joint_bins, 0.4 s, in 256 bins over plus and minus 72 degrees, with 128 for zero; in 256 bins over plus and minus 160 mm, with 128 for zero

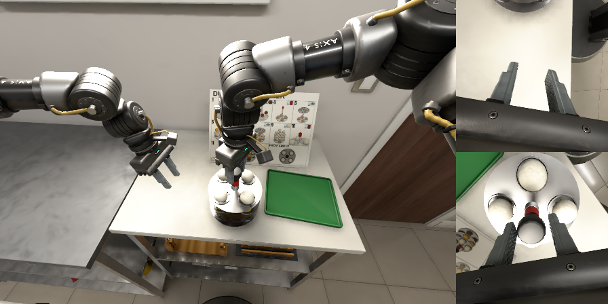R joints 117 -2 -106 100 -68 24 134, 450 16 187, 0 0 -100, -86 51 0, 44. L joints 108 45 -108 120 -61 18 -116, 446 211 144, -8 -34 -94, -97 24 0, 38. Torso joints 744. Base. Camera 131 8 583, 71 7 -70, 9 -100 0

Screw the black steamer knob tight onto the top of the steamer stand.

134 126 119 130 140 131 48 102 128 128 128 128 128 128 128 89 128 128 128 128
